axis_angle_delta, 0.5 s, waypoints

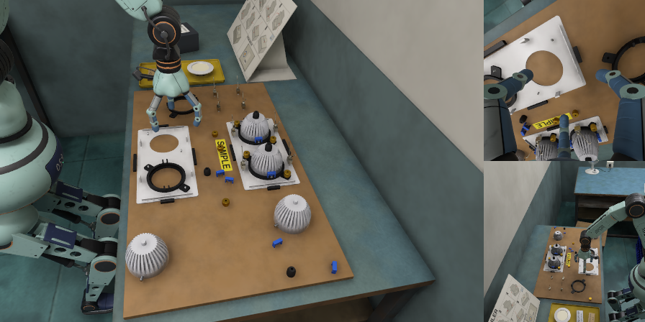R 383 -33 76, -1 -1 -100, 83 56 -1, 108, tips 0 -62 147, 54 31 147, -54 31 146. Base. Camera 378 -807 637, 19 70 -69, 98 -22 4

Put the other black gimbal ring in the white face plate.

position: 3.3 13.9 -1.0; rotation: 0.01 -0.01 -1.00 8.1; gripper: 10.7; thumb: 0.0 0.0 0.0; index: 0.0 0.0 0.0; middle: 0.0 0.0 0.0
base: 0.0 0.0 0.0
